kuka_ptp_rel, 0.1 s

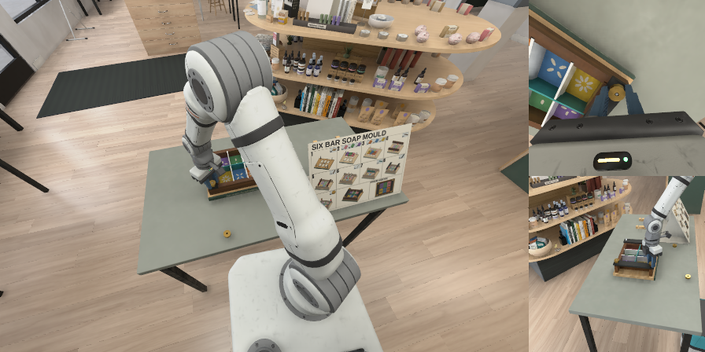R joints -32 34 112 0 34 167, 477 261 912, 0 0 -100, -70 71 0, 27. Torso joints 540. Base. Camera -4 137 1563, 59 -11 -80, -18 -98 0

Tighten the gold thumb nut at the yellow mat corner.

PTP_REL {A1 -0.02, A2 0.00, A3 0.01, A4 -0.03, A5 -0.02, A6 -11.28}
GRIP(41.0)
